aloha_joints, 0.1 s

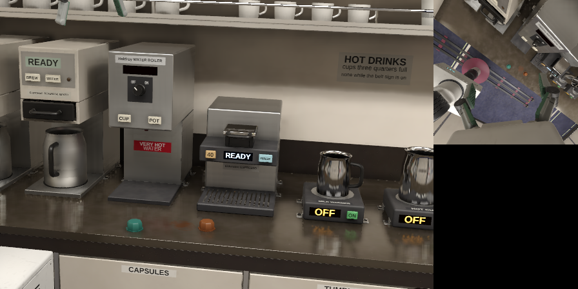R joints 25 -14 84 5 80 106, 441 -167 481, 19 1 -98, 73 -67 13, 126. Torso joints 396. Camera -783 -605 534, 96 12 -24, 14 -99 4
[0.437, -0.247, 1.472, 0.093, 1.403, 1.855, 1.00, 0.396]

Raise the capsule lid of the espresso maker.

[0.437, -0.247, 1.476, 0.093, 1.403, 1.855, 1.00, 0.396]
